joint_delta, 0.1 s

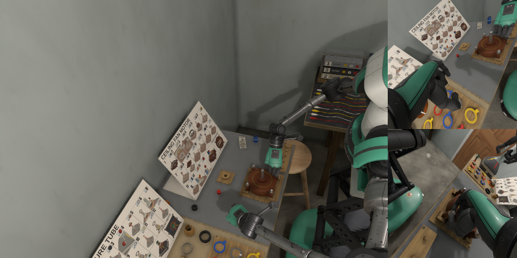R joints 39 39 -69 97 80 -55 -56, 348 -38 59, -1 0 -100, -13 99 0, 3, tips 18 34 106, 18 59 108, 6 44 74, -10 40 65, -21 39 59. L joints 73 88 -95 110 107 -36 -25, 401 320 188, -11 -14 -98, -82 58 1, 31, tips 16 -15 107, 16 -78 108, 6 -44 75, -10 -40 66, -22 -39 59. Torso joints 358. Base. Camera 238 836 1235, 37 -62 -70, -91 -39 -13

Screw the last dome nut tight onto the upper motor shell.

R449539514580326585790497t501512494i502489493m500500497r500500497l501500497 L500500500500500500500501t500500501i500500501m499500500r500500500l500500500 B500500500
